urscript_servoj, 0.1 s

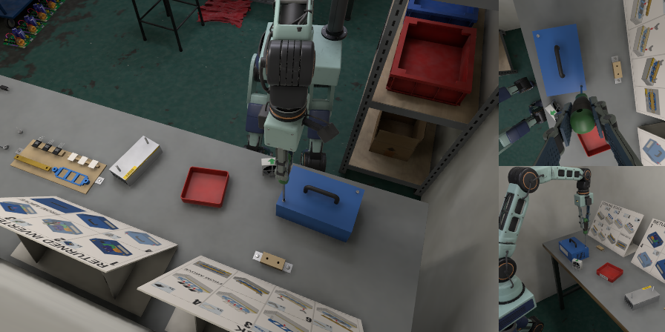R joints -3 27 1 73 0 79 102, 579 36 247, 1 1 -100, 99 -14 1, 30. Torso joints 280. Base. Camera 976 63 875, -52 -14 -84, -18 98 -5
servoj([-0.0576, 0.4794, 0.0095, 1.2786, 0.0005, 1.3708, 1.7807])
rq_move(199)
set_torso([0.280])
set_base([0.000, 0.000, 0.0000])

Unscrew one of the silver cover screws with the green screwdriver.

servoj([-0.0011, 0.4893, 0.0985, 1.2727, -0.0446, 1.3736, 1.2966])
rq_move(255)
set_base([0.000, 0.000, 0.0002])
